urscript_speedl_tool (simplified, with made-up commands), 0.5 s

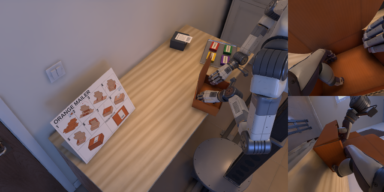R 443 1071 958, -62 79 4, -46 -32 -83, 4, tips 14 35 123, 21 53 124, 5 56 125, -13 60 123, -27 65 111. L 388 1084 824, 6 97 25, 92 4 -39, 67, tips 15 -6 124, 21 -88 125, 4 -88 125, -12 -89 122, -26 -81 110. Base. Camera 1103, 0 78 62, 100 0 0

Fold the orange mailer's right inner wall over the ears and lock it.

right: speedl(in_tool([0.016, -0.012, 0.027, 0.17, -0.21, -0.14]), a=5)
right: rq_move(255)
right: set_thumb([-0.002, -0.036, 0.018])
right: set_index([0.001, 0.017, 0.008])
right: set_middle([0.000, 0.010, 0.005])
right: set_ring([0.001, -0.001, -0.002])
right: set_little([-0.001, 0.003, 0.002])
left: speedl(in_tool([0.000, 0.000, 0.000, 0.00, 0.00, 0.00]), a=5)
left: rq_move(82)
left: set_thumb([-0.002, 0.000, 0.000])
left: set_index([0.000, 0.000, 0.000])
left: set_middle([0.000, 0.000, 0.000])
left: set_ring([0.000, 0.000, 0.000])
left: set_little([0.001, 0.005, 0.002])
set_base([0.000, 0.000, 0.000])
